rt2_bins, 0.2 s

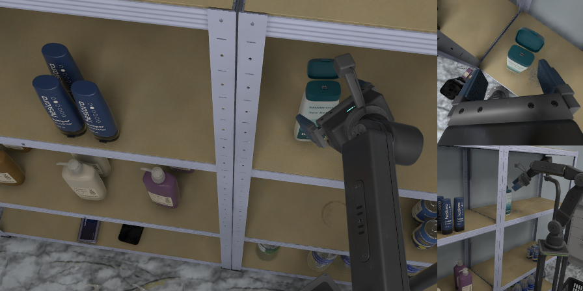R 282 -180 1256, 73 -12 -67, 0 -98 18, 94. Camera 26 203 2036, 35 -22 -91, -56 -83 -2

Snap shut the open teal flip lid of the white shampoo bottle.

0 131 118 128 153 125 107 0
